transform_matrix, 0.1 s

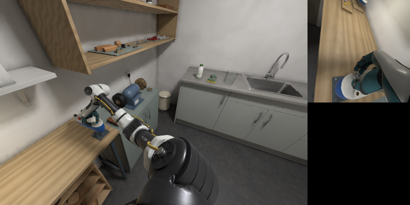R 558 -373 1025, 0 0 -100, 59 81 0, 22, tips 14 28 125, 23 65 125, 6 65 125, -10 40 66, -21 39 60. Base. Camera 29 -86 1535, 31 -74 -60, -92 -39 1
matrix: -0.808 0.590 -0.001 0.558 0.590 0.808 0.000 -0.373 0.001 0.000 -1.000 1.025; gripper: 0.022; thumb: 0.014 0.028 0.125; index: 0.023 0.065 0.125; middle: 0.006 0.065 0.125; ring: -0.010 0.040 0.066; little: -0.021 0.039 0.060
base: 0.000 0.000 0.000

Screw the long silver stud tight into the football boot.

matrix: -0.953 0.303 -0.004 0.559 0.303 0.953 0.004 -0.372 0.005 0.003 -1.000 1.025; thumb: 0.015 0.028 0.125; index: 0.024 0.065 0.125; little: -0.021 0.039 0.059
